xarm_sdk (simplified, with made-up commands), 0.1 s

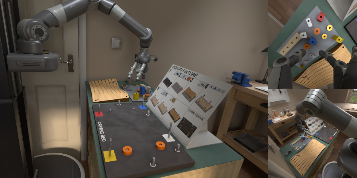R 692 55 135, 0 -1 -100, -74 -67 1, 43, tips 0 -34 176, 30 124 157, 0 32 178, -30 125 156. Base. Camera 257 -969 407, 34 89 -32, 94 -32 9
arm.set_servo_cartesian([691.9, 55.1, 134.6, 179.7, -0.1, -48.1])
arm.set_gripper_position(241)
arm.move_thumb(0.0, -34.3, 176.0)
arm.move_index(30.3, 124.3, 157.0)
arm.move_middle(0.0, 32.1, 177.8)
arm.move_ring(-30.3, 125.2, 156.3)
base.move(0.0, 0.0, 0.0)

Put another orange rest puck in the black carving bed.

arm.set_servo_cartesian([699.8, 85.7, 104.6, 180.3, 0.0, -45.5])
arm.move_thumb(0.0, -34.7, 175.8)
arm.move_index(30.3, 124.4, 157.6)
arm.move_middle(0.0, 32.2, 177.8)
arm.move_ring(-30.3, 125.3, 156.2)
